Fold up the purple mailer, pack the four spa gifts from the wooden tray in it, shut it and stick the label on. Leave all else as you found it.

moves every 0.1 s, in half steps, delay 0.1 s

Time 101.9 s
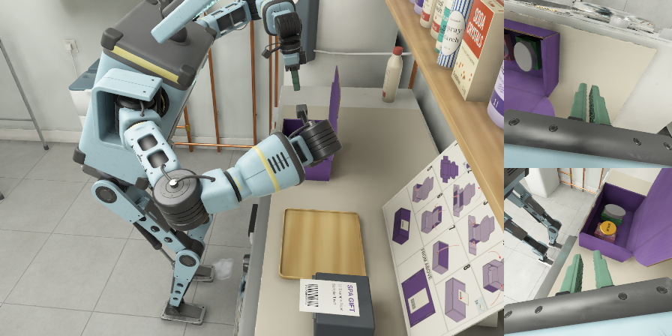C538 R523651459487565575591477536011e458630394 L530655560517598486513512599000e496605643

R583492484536544526492 L510504413510498491500e546478409
R591496502534544527500 L508514415508498493500
R592494510531542526500 L506524422508500493500
R574496514523530518500 L504534448506500494500
R551496515513516508500 L502534474504500494500
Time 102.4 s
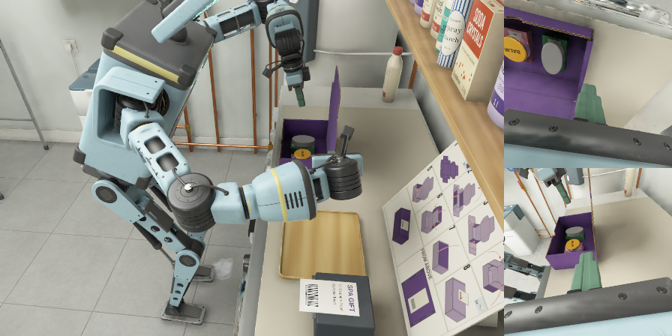C538 R545649457508537593600497493000e463635398 L532659538524597495512502599000e509601619

R525496513505506503500 L501522491
R508498506 L501508497
L500500500500500500500
hold
R501502504 L500502500
R510504518 L498518501500498500500
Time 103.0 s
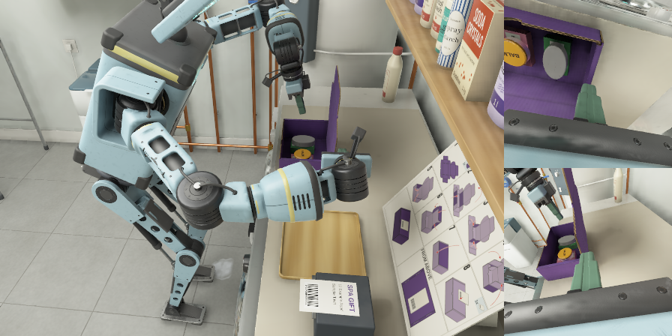C538 R550649458511534593599499489000e467637401 L533663536526597497512500599000e511603614

R519504534 L496536501
R519504538499498498500 L499538503e503512501
R510502537 L501528502
R503500535500500500500 L500518500
R500498534500500500512 L500524500
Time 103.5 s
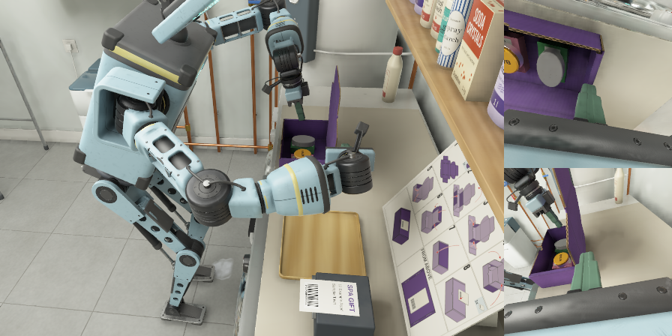C538 R553650466510534593599498490000e471638404 L532669536526597497511500599000e511606614

R490502522
R478502509500500500525e477496482
R473502507
R473502513501500502516
R476502524
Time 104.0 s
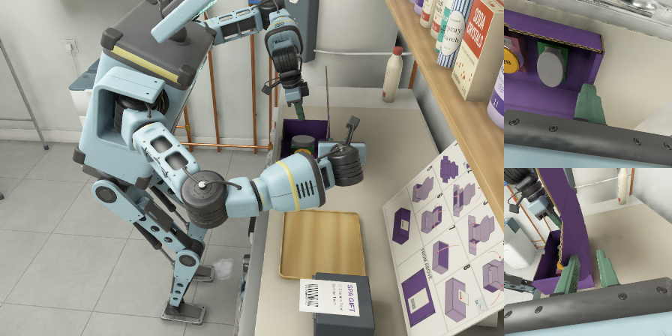C538 R549649471510534593599498490028e469637402 L532669536527596497510500599000e511606614

R482500535500500500506
R491500545
R499500549500500500497
R506500551
R510500549501500502491
